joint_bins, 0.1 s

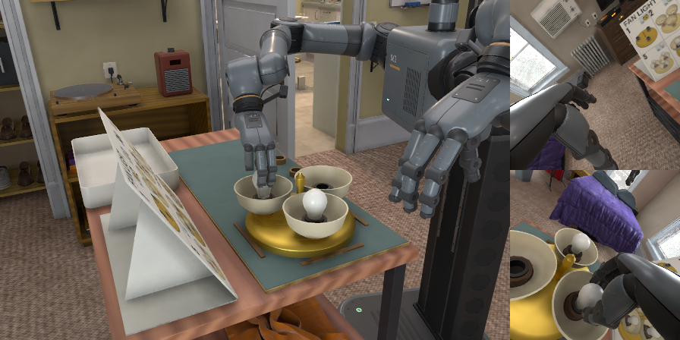R joints 94 29 -79 89 108 -50 -19, 514 178 125, 0 0 -100, -5 100 0, 39, tips 16 19 124, 26 75 125, 6 74 124, -13 41 61. L joints -23 66 64 121 74 -101 21, 351 571 278, 0 0 -100, -94 -35 0, 96, tips 17 13 122, 29 -106 123, 6 -107 125, -18 -107 121. Torso joints 579. Camera 630 1012 518, -11 -90 -41, -99 13 -3

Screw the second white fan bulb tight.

138 132 113 140 102 140 181 63 128 128 128 128 128 128 128 128 128 128 128 128 128 128 128 128 128 128 128 255 128 128 128 128 128 128 128 128 128 128 128 128 128
